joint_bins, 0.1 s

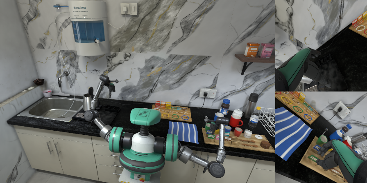R joints 146 116 -78 113 94 -99 -2, 354 -530 107, 1 0 -100, 100 -2 1, 15, tips 15 32 125, 23 61 126, 7 62 126, -10 40 66, -21 39 60. L joints 143 61 -60 85 85 -115 22, 490 365 308, 0 0 -100, -100 0 0, 96, tips 15 12 123, 21 -106 124, 4 -106 125, -13 -107 122, -28 -104 102. Torso joints 88. Base. Camera -797 -144 1010, 88 18 -45, 20 -98 -1

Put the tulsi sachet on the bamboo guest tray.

128 128 128 128 128 128 128 40 128 128 128 128 128 128 128 128 128 128 128 128 128 128 128 128 128 128 128 128 128 128 255 128 128 128 128 128 128 128 128 128 128 128 128 128 128 128 128 128 128 128
